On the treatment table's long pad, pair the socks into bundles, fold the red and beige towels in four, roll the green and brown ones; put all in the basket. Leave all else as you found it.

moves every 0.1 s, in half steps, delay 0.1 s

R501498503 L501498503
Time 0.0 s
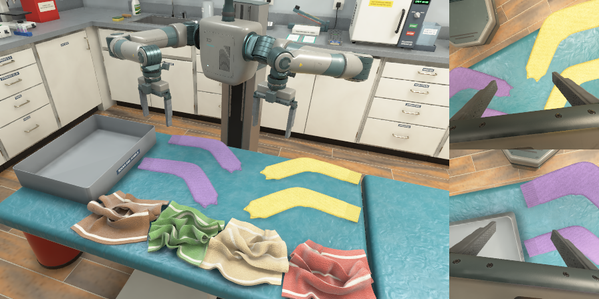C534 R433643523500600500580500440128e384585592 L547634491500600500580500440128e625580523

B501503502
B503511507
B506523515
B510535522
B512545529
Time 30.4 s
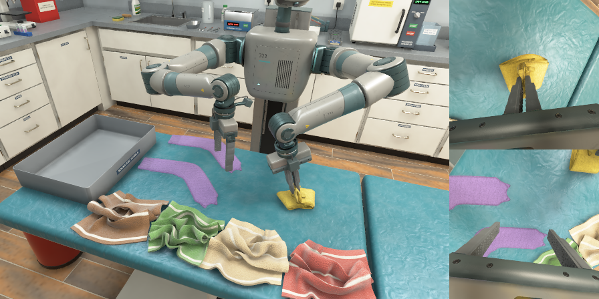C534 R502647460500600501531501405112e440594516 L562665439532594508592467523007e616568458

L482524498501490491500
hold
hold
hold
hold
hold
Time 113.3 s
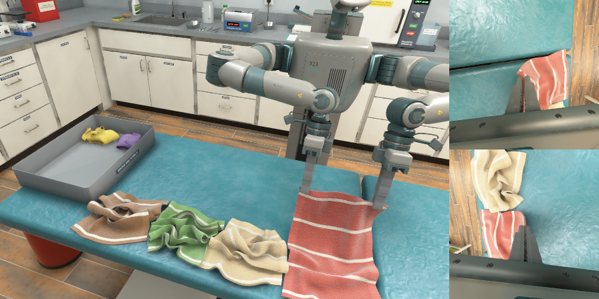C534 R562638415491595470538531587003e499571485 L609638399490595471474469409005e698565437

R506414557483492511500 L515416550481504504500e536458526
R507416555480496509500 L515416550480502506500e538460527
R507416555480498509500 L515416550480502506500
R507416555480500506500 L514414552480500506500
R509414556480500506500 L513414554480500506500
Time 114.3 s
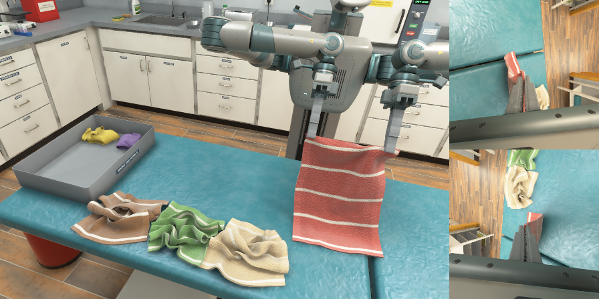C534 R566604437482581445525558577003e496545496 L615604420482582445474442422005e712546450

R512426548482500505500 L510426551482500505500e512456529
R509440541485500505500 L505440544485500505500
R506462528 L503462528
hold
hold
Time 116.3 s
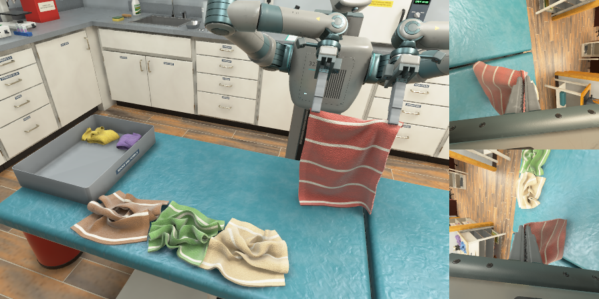C534 R568591445479575437523567571003e499535500 L617591429479574437476433429005e714539454

hold
hold
hold
hold
hold
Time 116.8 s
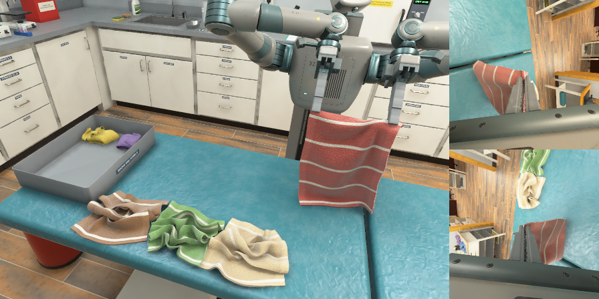C534 R568591445479575437523567571003e499535500 L617591429479574437476433429005e714539454

hold
hold
hold
R493486510503500499500 L496492507503500499500
R488474518507500497500 L493486515508500498500
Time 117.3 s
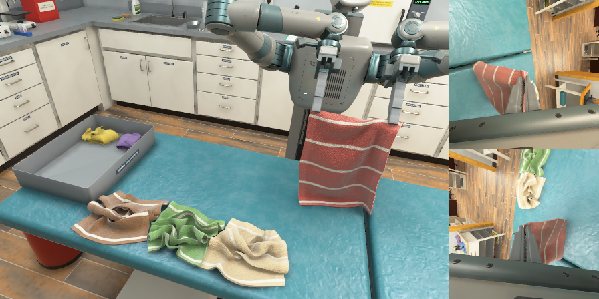C534 R568591445479575437523567571003e499535500 L617591429479574437476433429005e714539454

R478458531512500496500 L487476527514500497500
R471448541518500495500 L485470538518500495500
R468448549522500493500 L480470546522500493500
R468456553522500493500 L479474551522500493500
R467468558522502493500 L477480554522500493500
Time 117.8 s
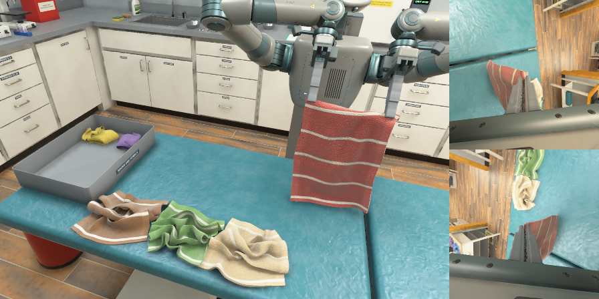C534 R565584450481580443525560576003e494533505 L615587433481580444475441424005e711535455

R467478562520500494500 L476484559522500493500
R466484566520500494500 L473486564522500493500
R466488571520500494500 L472488570520500491500
R465490575522502495500 L470490576519500493500e447464504
R466492578522502495500 L471494579519500493500
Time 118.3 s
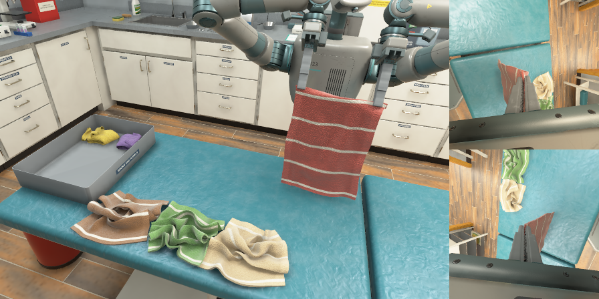C534 R559579462486588455528547584003e487532513 L610584445484588456472453416005e703529455

R471494579520500494500 L471496579519500493500
R472498577519500496500 L474498576519500493500
R478502567517500496500 L479502565518500495500
R481506555514500497500 L485506552515500495500
R490506537 L492506535
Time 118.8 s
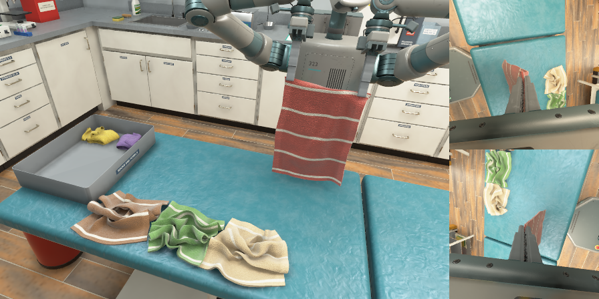C534 R553579478490594467529534589003e479533521 L604583460489594468470466411005e692522456

hold
hold
hold
R501498503
hold
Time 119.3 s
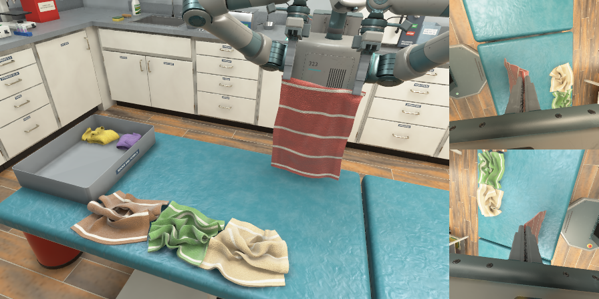C534 R552579481490595470530532590003e478534522 L603584464489595471470469410005e690522456

hold
hold
hold
hold
hold
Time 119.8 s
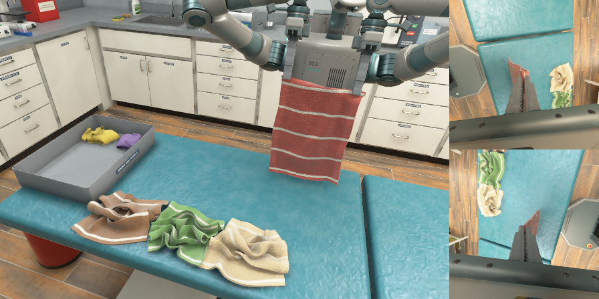C534 R552579481490595470530532590003e478534522 L603584463489595471470469410005e690522456

hold
hold
hold
hold
hold
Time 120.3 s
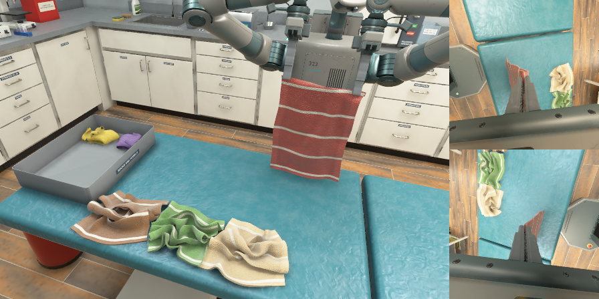C534 R552579481490595470530532590003e478534522 L603584463489595471470469410005e690522456

hold
hold
hold
hold
R496504488 L498504489
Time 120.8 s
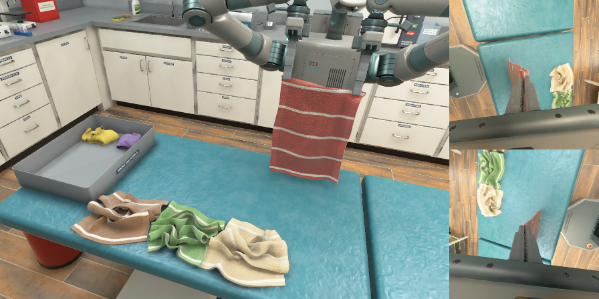C534 R552579481490595470530532590003e478534522 L603584463489595471470469410005e690522456

R491512473499502502500e497512493 L493512474497500501500
R486522452496502502500e494522487 L486522452496498500500
R481532438493500503500e492530483 L481532438493498500500
R478540431493500503500 L478540431492500502500
R476546430492500502500 L477546428e492536471
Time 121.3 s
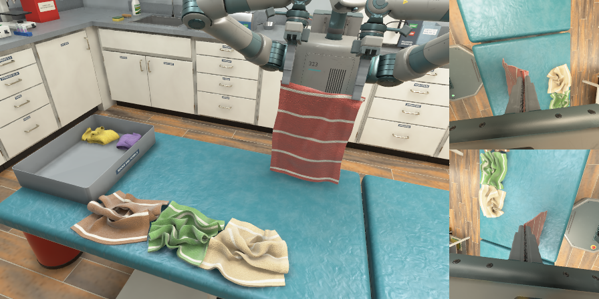C534 R549583473490594468530533589003e478537519 L601588456489594469470467410005e689526453

R476550430492500502500 L479552429493500503500
R477552433491500503500 L480554432493500503500
R479556434 L480558435492500502500
R479558436493500503500 L480558435492500502500
R479560436493500503500 L481562438492500502500
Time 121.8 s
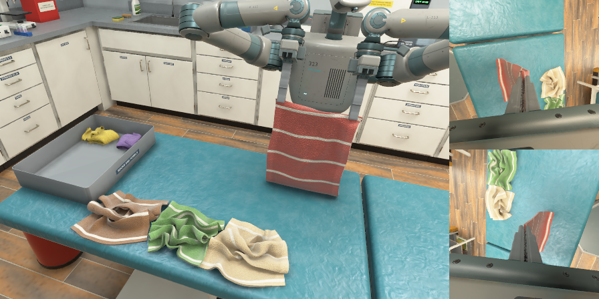C534 R545592461488593464529538588003e476545516 L597597444488593465471463412005e687532448

R478562438493500503500 L481562438493500503500
R480564439493500503500 L481564440493500503500
R480564439492500502500 L483564439493500503500e487544475
R481564440492500502500 L483566439493500503500
R479564441492500502500 L481564440492500502500
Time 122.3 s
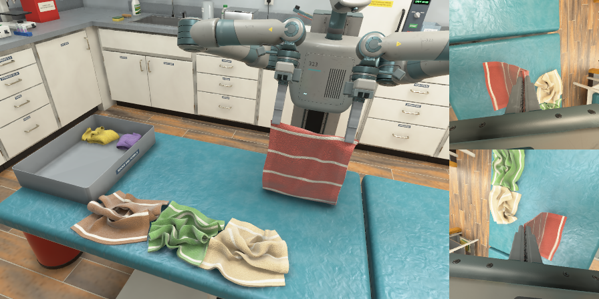C534 R541606447487591460529542586003e474556511 L592611430487591461471459414005e684542442

R480566442493500503500e495544485 L481566440492500502500
R479564441493500503500 L481564440492500502500
R481566440492500505500 L481566440492500502500
R481564440491500503500 L481566440492500505500
R480566442 L481566440491500503500
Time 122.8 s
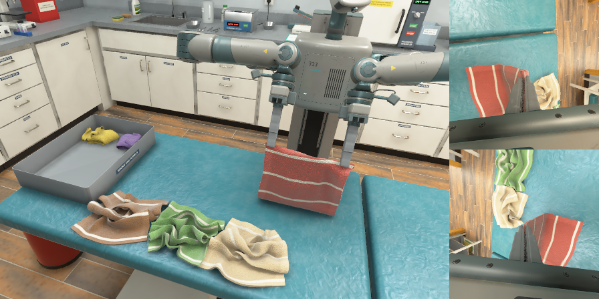C534 R537619435486589457528545585003e474565508 L588624418486589457472455415005e681551438

R482564443492500502500 L483564441
R482556450 L485558450493500503500
R486546460493500503500 L488546459494500501500e484536487
R490528475 L493530474e488520492
R496514488
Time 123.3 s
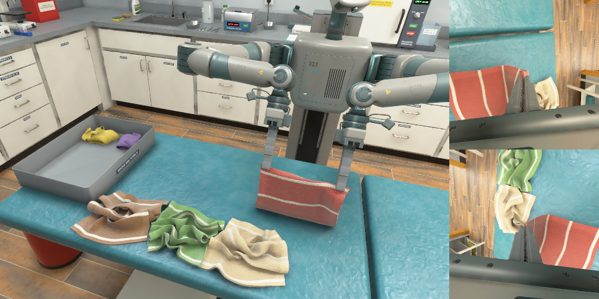C534 R533631425484587454527549583003e474572505 L585636408484587454473451417005e678559435

R499502497497500501500 L500504496497500501500
hold
hold
hold
hold
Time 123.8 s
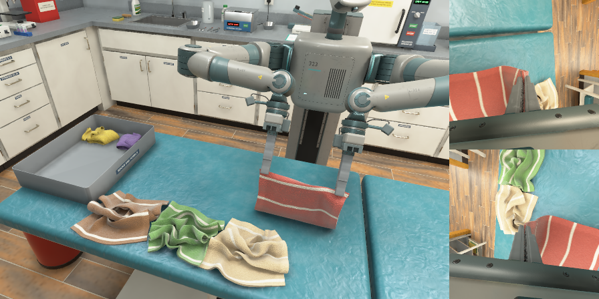C534 R533632424484587453527550582003e474573505 L584637407484587453473450418005e678559435

hold
hold
hold
hold
hold
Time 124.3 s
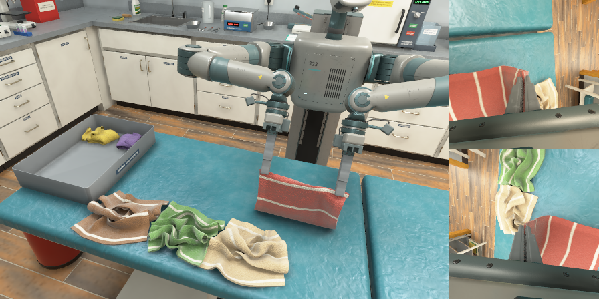C534 R533632424484587453527550582003e474573505 L584637407484587453473450418005e678559435

hold
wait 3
R500500500 L501500503
Re502494497 Le498498496
Re500490496 Le496494495
R501498503e500486496 Le494490494
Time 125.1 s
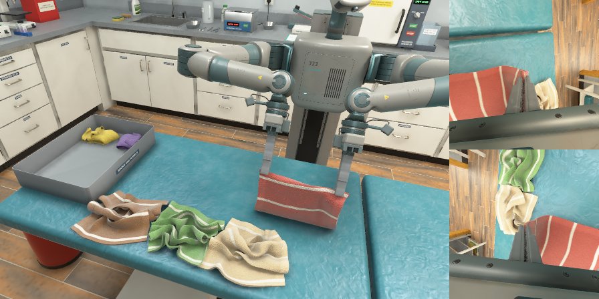C534 R533632424484587453527550582003e474573505 L584637407484587453473450418005e678559435

Re500486496 Le495488492
R501500503e500486496 L502500501e494486491
Re500482496 Le494484491
Re500482496 Le494484491
Re500480496 Le493484493
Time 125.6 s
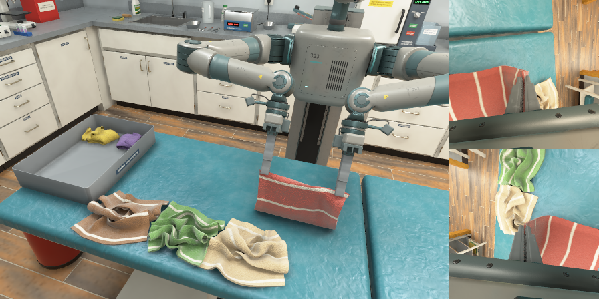C534 R533633424484587453527550582003e474568504 L584637407484587453473450418005e677555433

Re500482496 Le493486493
Re500484496 Le493486493
Re500484496 Le493484493
Re502480497 L502498501e493482493
Re503480495 Le493480493
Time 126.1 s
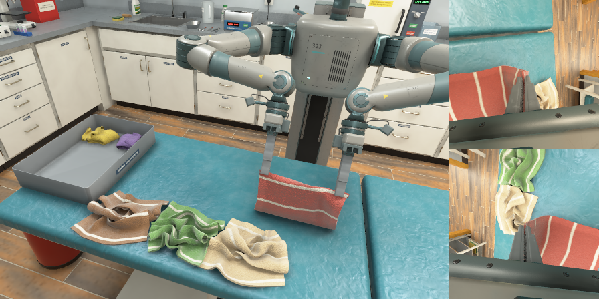C534 R533633424484587453527550582003e474564504 L584637407484587453473450418005e675552432

R501496503e503478495 Le490480493
Re503480495 Le492484495
Re504482498 Le493488496
L502496501
Re504492498 Le497492498
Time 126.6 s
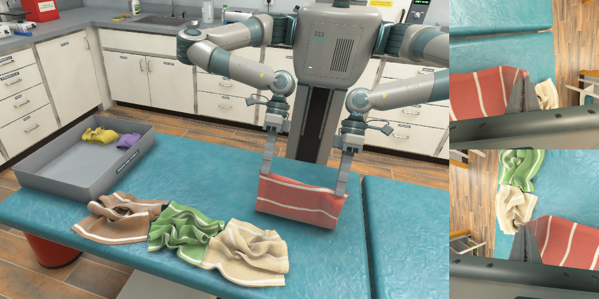C534 R533632424484587453527550582003e474561503 L584637407484587453473450418005e674548431

hold
hold
hold
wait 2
R501496503 L502496504
R505498515496500502500 L506500513496500502500
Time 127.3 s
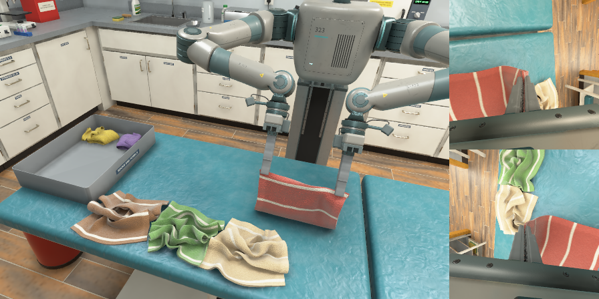C534 R533632424484587453527550582003e474559503 L584637407484587453473450418005e674547431

R510500528493500503500 L511502524492500502500
R516508549488500504500 L517510540488500504500
R520512561485502505500 L521514552483500504500
R522516569482502505500 L523520560482500505500
R524520570482500505500 L523522560482500505500
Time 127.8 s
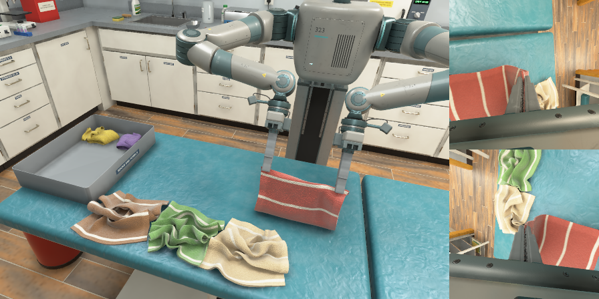C534 R535634431483583447526556579003e473563505 L587639413482583448473445421005e675551431

R523526572484500506500e502540504 L523526560485500505500e493538496
R523532572485500505500e506542502 L523530560485500505500
R522538569487500506500e507548500 L521532559485500505500
R521542566488500504500 L520536558485498505500
R521544564488500504500 L519538555486498503500
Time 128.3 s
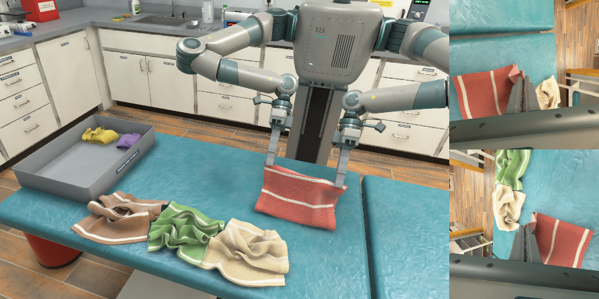C534 R540639443480577439524564573003e473570506 L591644423479577440475437427005e675558431

R519546562488502504500 L518540552488500504500
R519550560490502505500 L518542550489500502500
R518552557491502503500 L517544547491500503500
R517556554491500503500 L517548544492500502500
R517560551e520564506 L516550541492500502500e480560513
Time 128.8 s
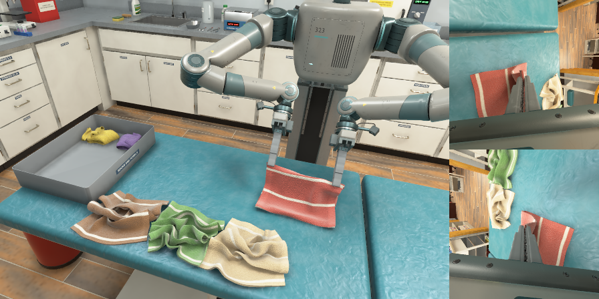C534 R544650456478571434523570568003e477586507 L594653434477571434477430432005e671573432

R516562549493500503500e522564507 L514552540492500502500e478560512
R514564545493502503500e522562510 L514554538493500500500e478558512
R513568542493502500500e521564516 L514556533492502497500
R511568538494504498500 L513558532
R510562533 L511552526495502497500
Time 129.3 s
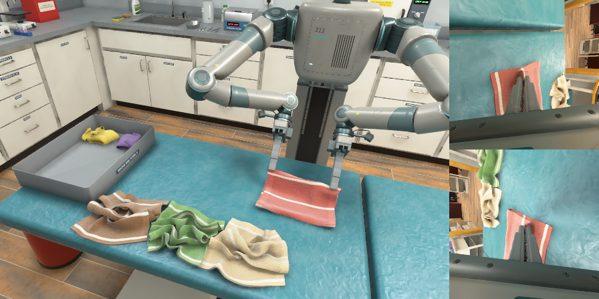C534 R547663465477568430523573564003e481599509 L597664442476568431477427436005e667584434

R505550525497504498500 L510542521495502497500e505552515
R504532517 L508528513
L506514506
hold
hold
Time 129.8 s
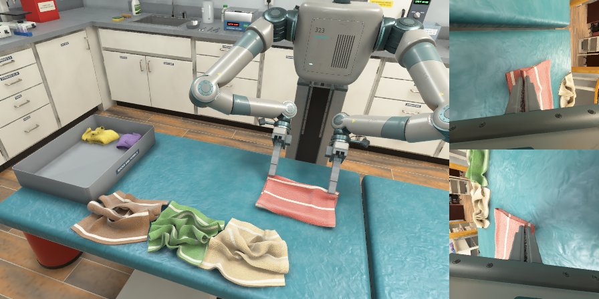C534 R549671469477567429525574562003e483604512 L598671445476567430476426438005e667591436

hold
hold
R498498499499500502516 L503498499500500500514
L503496499
R498496499
hold
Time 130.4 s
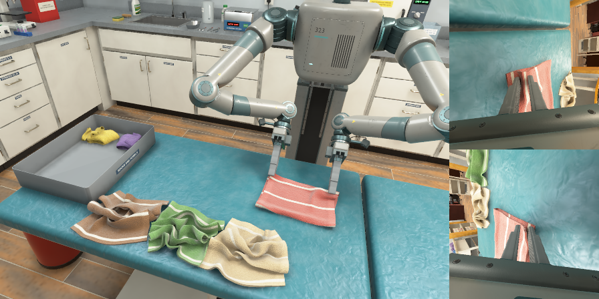C534 R548671469477567429525575562019e483605512 L599671445476567430476426438019e668591436

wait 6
R503498499 L502500501
hold
hold
hold
L502498501
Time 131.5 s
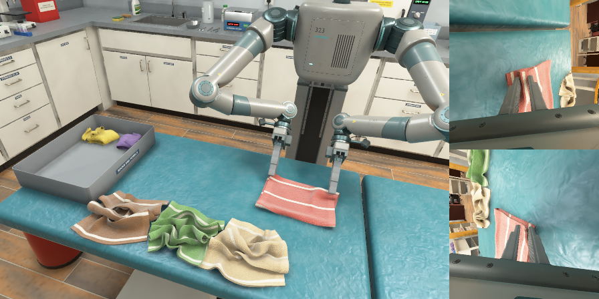C534 R548671468476567429524575562019e483604512 L599671445476567430476426438019e668591436

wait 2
R506494516 L507494519
R511488531501500498500 L512488536
R512478536505504496500 L516482546506496502500
R512472534508508491500e501498498 L514474540511490505500
R507466522513514484500e493484496 L513468528519482508500
R505466510517518480500e487478499 L514466516527478510500
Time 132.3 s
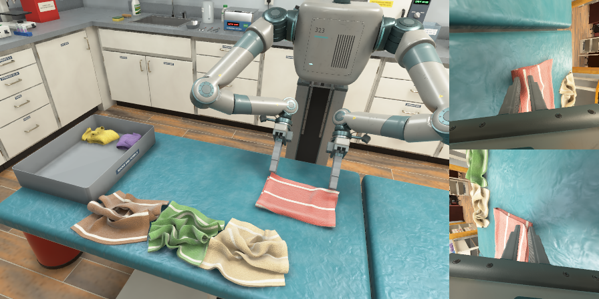C534 R550668473477568431527573563019e483606512 L601669450477568431477427435019e668593437

R502464504521522475500e480472501 L514464504531474511500
R502464501522524474500 L516462501535472513500
R504464500522524474500 L518464498535472513500e560456491
R506466499522524474500 L520464499535472513500
R504466498522526474500 L519466496536470511500
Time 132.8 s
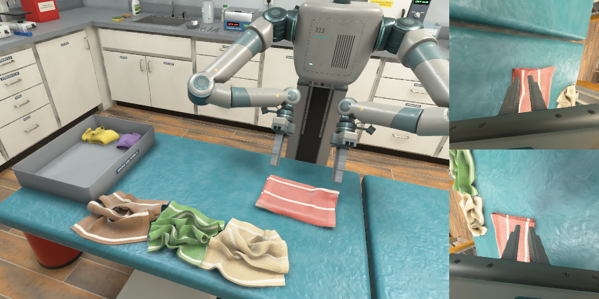C534 R551661474480581445549557566019e480600512 L604661451483581444497443418019e679586435

R505468496519528474500 L519468493534468510500
R504468491517530478500 L519472489533466507500
R503470485516532479500 L521472483532466506500
R502470478516534479500 L521474478531466503500
R504472472516534479500 L522474474531466503500
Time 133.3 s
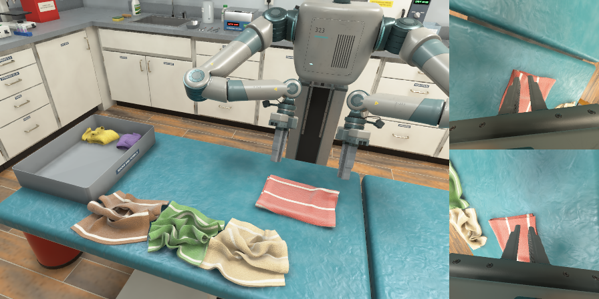C534 R551655472485590460570539560019e478596511 L608656449489592461519464409019e690579435

R505472467516534479500 L521476468531466503500
R504474464517532480500 L520476465531466503500
R502478468514530483500 L518480469527470503500
R501482472511524486500 L517484473522474502500
R502488482507516490500 L511490483
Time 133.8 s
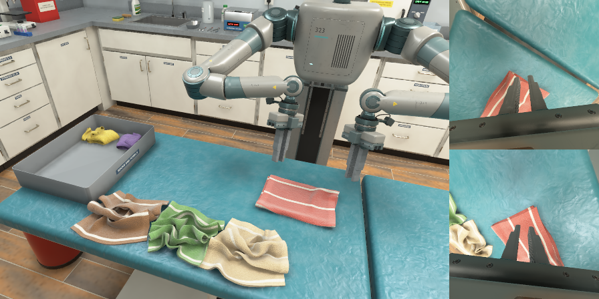C534 R552650465490596473586522546019e478594510 L612652443494598479540483410019e698574436

R501492491
hold
hold
L499498502500500500500
hold
hold
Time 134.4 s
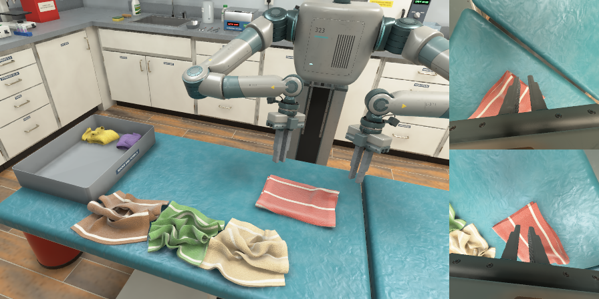C534 R552649463492597476589518542019e478593509 L613651441494598483545487411019e699573437

hold
hold
R499500502
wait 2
R498498484503508499526e504492491 L501498503501492503526
R500498464505516496500 L500500504500484507500
R501498436509528494500 L497502505500474512500
R506500418511536490500 L497504505499468513500
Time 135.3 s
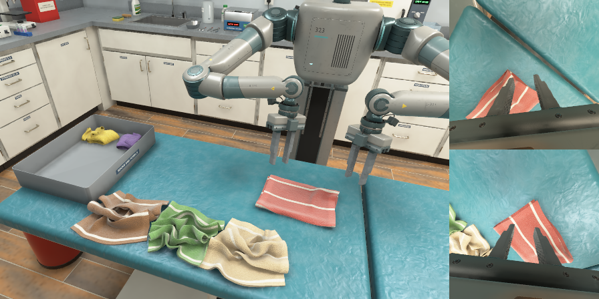C534 R551650460492597477591516538045e479593508 L612651441493598483549489414045e699574437

R510500407512542489500 L494506506499462516500e512516508
R518500407512544489500 L492508505499460516500e509522508
R523500413512546489500 L491508506498460518500e511524509
R529502419512546489500 L490510508498460518500
R535502427512546489500 L488510507498460518500
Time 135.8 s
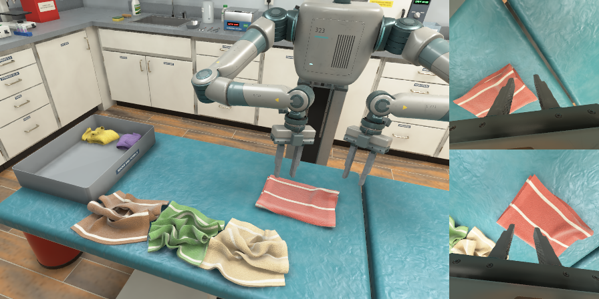C534 R554650441495599490599506508045e490593498 L611653442487597480572495431045e702579439

R541504433511544490500 L487512506499460516500
R550506442508536495500 L486514507500464514500
R560508448506528502500 L484514506501470513500
R571514449504522505500 L481514507502476511500
R582518451505518508500 L481516504501478510500
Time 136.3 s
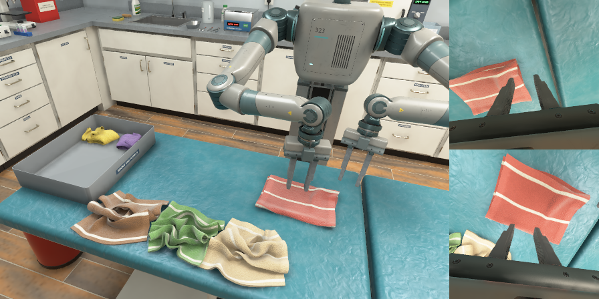C534 R563652429496600497599503486045e502594490 L608655442483596476586503449045e702584440

R589524451505518508500 L478520505501480510500
R590530453505516508500e624494452 L476522504501480510500
R587536458505518508500e623496461 L476526504502480508500
R581540464502516508500e619496467 L477528502502480508500
R571548472503514507500 L482538502503484507500
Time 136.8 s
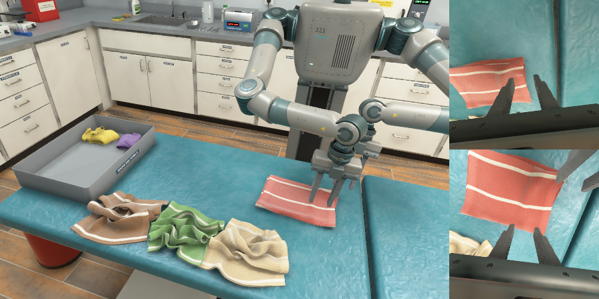C534 R582659418490599503596510473045e529593478 L604661443480595475592509463045e699591442

R556556479501510506500 L486544503501488506500
R541558488 L491548503
R526554493 L492544502499496502500
R514538497 L493532503
hold
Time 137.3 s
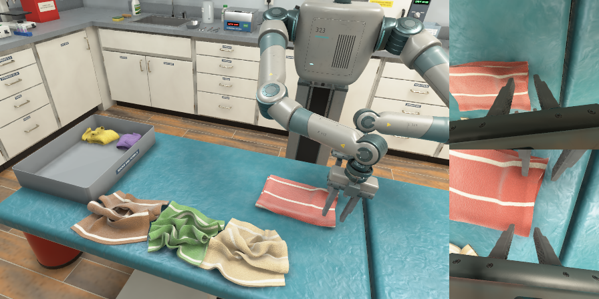C534 R590669415488599505594513469045e543596477 L602669443480594474594512468045e698598444

hold
hold
R501498503
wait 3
R499496502
R498494503
hold
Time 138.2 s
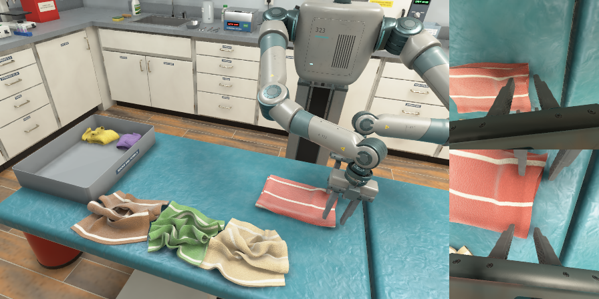C534 R590670415488599504594513469045e544597477 L602670443479594474594512468045e698599444

R498496503
hold
hold
R499508502 L498506503e497498498
R501518503 L498514503
R501528503 L498522503
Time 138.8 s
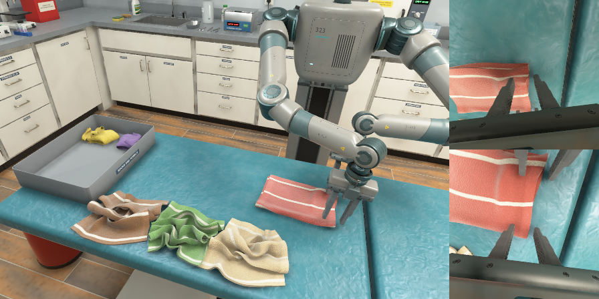C534 R590671415488599504594513469045e543597477 L602671443479594474594512468045e698598444

R500530504 L499524502
L499518502
R498512503
hold
hold
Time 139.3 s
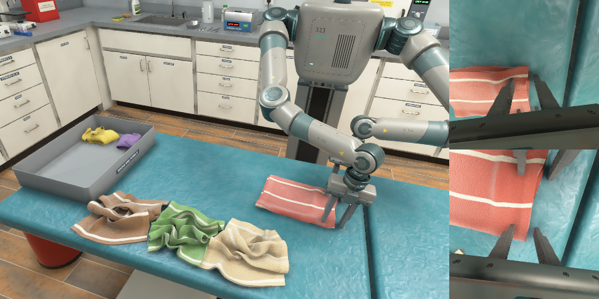C534 R591675415488599504594513469045e545599478 L602674443479594474594512468045e698600445

hold
R493502503500500500492 L495502504500500500492
R490502505 L491502503
R485502505500500500492 L487502506500500500492
R483502508 L484502506
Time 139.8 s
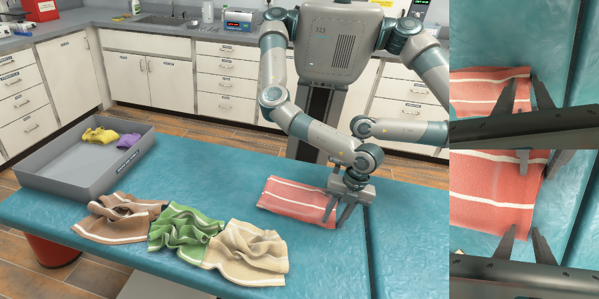C534 R590675415488599504594513469029e544599478 L601674443479594474594512468030e697600445

R487502506500502500492 L488502504500500500492
hold
R493504503500500500492 L496504502500500500492
hold
R496504502499500497494 L501504503501500498494
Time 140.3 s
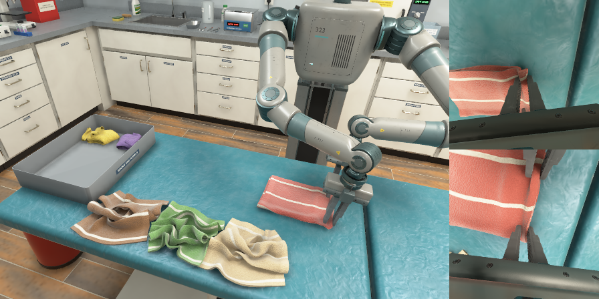C534 R588675416488599504594513469015e543599478 L599674444479594474594513468015e696601445

hold
R499504502498500499497 L501504503
R499504502500500500500
L501504503498500499495
hold
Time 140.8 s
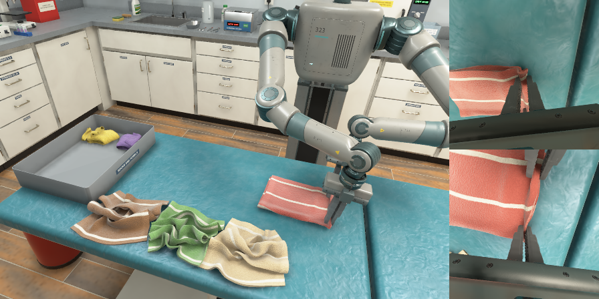C534 R588675416488599504594513469006e542599478 L599674444479594474594513468013e696601445

R497504501500500500497
L501504503501500498500
hold
hold
hold
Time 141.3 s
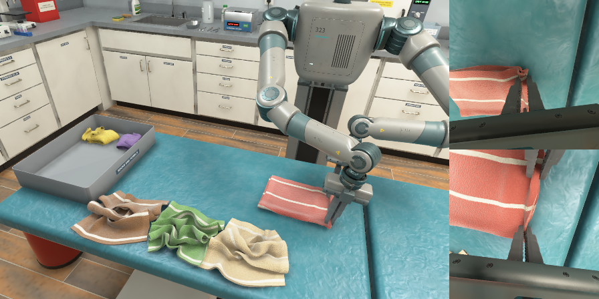C534 R588675416488599504594513469005e542599478 L599674444479594474594513468013e696601445

R496492502498500499500 L500492504
R495476504499500497500 L498478503499500497500
R490458505498500496500 L493458507499500494500
R484440506498500496500 L487442508
R479434510498500496500e458474494 L481436511499500494500e463468476
R476436511499500494500 L478438512499500494500e459468476
